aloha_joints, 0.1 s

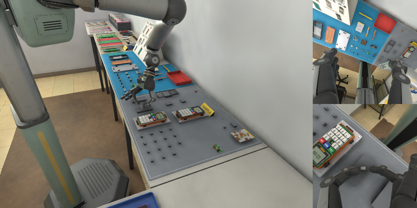R joints 80 25 -125 93 -75 13 39, 329 -230 29, -52 -21 -83, -45 89 5, 18, tips 0 -19 129, 23 102 129, 0 17 131, -23 100 131. L joints 130 4 -125 74 -72 46 -115, 596 53 429, 0 0 -100, 0 -100 0, 126, tips 0 76 145, 23 -74 147, 0 -74 147, -23 -74 147. Torso joints 883. Base. Camera -113 -866 557, 54 63 -56, 76 -65 0
[2.266, 0.071, -2.182, 1.295, -1.255, 0.808, -2.006, 1.00, 0.000, 0.076, 0.145, 0.023, -0.074, 0.147, 0.000, -0.074, 0.147, -0.023, -0.074, 0.147, 1.403, 0.435, -2.189, 1.630, -1.302, 0.231, 0.685, 0.15, 0.000, -0.019, 0.129, 0.023, 0.102, 0.129, 0.000, 0.017, 0.131, -0.023, 0.100, 0.131, 0.883, 0.000, 0.000, 0.000]

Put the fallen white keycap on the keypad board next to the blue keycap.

[2.267, 0.071, -2.182, 1.295, -1.255, 0.809, -2.006, 1.00, 0.000, 0.076, 0.145, 0.023, -0.074, 0.147, 0.000, -0.074, 0.147, -0.023, -0.074, 0.147, 1.390, 0.432, -2.194, 1.612, -1.293, 0.225, 0.675, 0.15, 0.000, -0.019, 0.129, 0.023, 0.102, 0.130, 0.000, 0.017, 0.131, -0.023, 0.103, 0.129, 0.883, 0.000, 0.000, 0.000]
